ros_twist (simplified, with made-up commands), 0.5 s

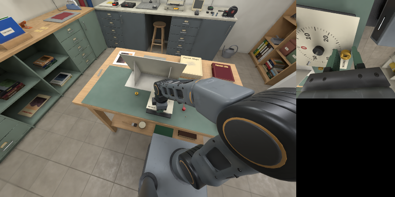R 312 190 99, 0 0 -100, -95 -31 0, 35. Camera 9 184 630, 55 14 -83, 25 -97 0

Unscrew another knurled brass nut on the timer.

twist: {linear: {x: 0.000, y: 0.000, z: 0.001}, angular: {x: 0.00, y: -0.01, z: -0.62}}
gripper: {position: 0.021}
